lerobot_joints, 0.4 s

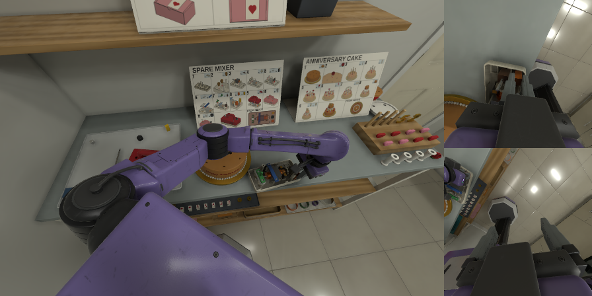R joints 163 74 57 118 8 -152 109, 341 -320 375, 0 0 -100, 0 -100 0, 94. L joints 71 -2 102 69 -75 -118 64, 506 -81 51, 4 5 -100, -69 -73 -7, 15. Torso joints 779. Base. Head 31 55. Camera 112 37 624, 49 29 -82, 52 -86 0
{"right_j1.pos": 162.7, "right_j2.pos": 73.6, "right_j3.pos": 57.1, "right_j4.pos": 117.8, "right_j5.pos": 8.2, "right_j6.pos": -151.9, "right_j7.pos": 109.5, "right_grip.pos": 100, "left_j1.pos": 71.2, "left_j2.pos": -1.9, "left_j3.pos": 101.7, "left_j4.pos": 68.5, "left_j5.pos": -75.5, "left_j6.pos": -118.2, "left_j7.pos": 63.9, "left_grip.pos": 16, "t1.pos": 779.1, "forward.pos": 0.0, "left.pos": 0.0, "turn_left.pos": 0.0, "pan.pos": 31.0, "tilt.pos": 55.1}

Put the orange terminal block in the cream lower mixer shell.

{"right_j1.pos": 162.7, "right_j2.pos": 73.6, "right_j3.pos": 57.1, "right_j4.pos": 117.8, "right_j5.pos": 8.2, "right_j6.pos": -151.8, "right_j7.pos": 109.5, "right_grip.pos": 100, "left_j1.pos": 71.0, "left_j2.pos": -1.9, "left_j3.pos": 101.5, "left_j4.pos": 68.5, "left_j5.pos": -75.8, "left_j6.pos": -117.7, "left_j7.pos": 63.6, "left_grip.pos": 13, "t1.pos": 779.1, "forward.pos": -0.2, "left.pos": 0.0, "turn_left.pos": 0.0, "pan.pos": 30.9, "tilt.pos": 55.1}
